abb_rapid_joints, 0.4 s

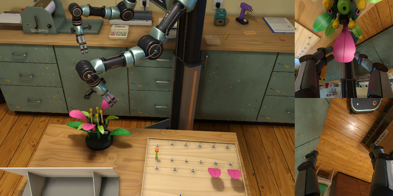R joints 13 16 93 16 -106 -89, 482 -331 242, 0 0 -100, 0 100 0, 126, tips 0 -75 146, 12 74 147, -12 74 147. L joints 37 5 53 11 -115 103, 512 251 236, -40 -13 -91, 26 -97 2, 51, tips 0 34 146, 12 -34 147, -12 -33 147. Torso joints 945. Base. Camera 822 1311 1111, -35 -70 -62, -90 44 0
T_ROB_R: MoveAbsJ [12.6,16.2,93.4,16.4,-105.8,-89.0], vmax, fine, tool0;
T_ROB_R: g_MoveTo 126.1;
T_ROB_R: Set_thumb [0.0,-74.9,145.6];
T_ROB_R: Set_index [11.5,73.6,146.7];
T_ROB_R: Set_middle [-11.5,73.6,146.7];
T_ROB_L: MoveAbsJ [37.0,4.8,53.5,10.7,-114.5,103.2], vmax, fine, tool0;
T_ROB_L: g_MoveTo 50.8;
T_ROB_L: Set_thumb [0.0,34.5,145.7];
T_ROB_L: Set_index [11.5,-34.0,146.5];
T_ROB_L: Set_middle [-11.5,-32.8,146.6];
Set_torso [945.0];
Set_base [0.0,0.0,0.0];

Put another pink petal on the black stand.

T_ROB_R: MoveAbsJ [12.6,16.3,93.3,16.6,-105.7,-89.0], vmax, fine, tool0;
T_ROB_L: MoveAbsJ [38.6,3.8,48.8,8.1,-112.4,104.5], vmax, fine, tool0;
T_ROB_L: g_MoveTo 35.8;
T_ROB_L: Set_thumb [0.0,28.1,144.7];
T_ROB_L: Set_index [11.5,-28.2,145.8];
T_ROB_L: Set_middle [-11.5,-29.1,146.1];
Set_base [0.0,0.1,0.0];
